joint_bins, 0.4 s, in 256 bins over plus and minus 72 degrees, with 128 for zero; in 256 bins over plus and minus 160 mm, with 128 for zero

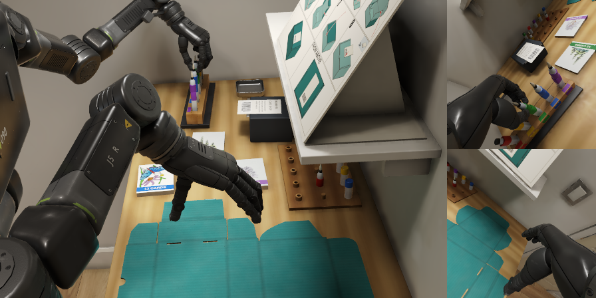R joints 89 60 -78 133 61 -87 72, 407 -199 262, 0 0 -100, 100 0 0, 96, tips 15 -12 123, 21 106 124, 4 106 125, -13 107 122, -28 104 102. L joints 24 51 28 63 62 -94 -61, 412 618 128, 0 0 -100, -89 46 0, 9, tips 15 -34 124, 23 -58 125, 6 -58 125, -10 -41 57, -22 -41 51. Torso joints 314. Base. Camera 384 -881 807, 5 84 -54, 99 -9 -5

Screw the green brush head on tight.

128 128 128 128 128 128 128 255 128 128 128 128 128 128 128 128 128 128 128 128 128 128 128 169 134 93 81 129 109 68 26 128 140 132 129 122 130 128 123 130 128 129 129 128 128 128 128 128 128 128
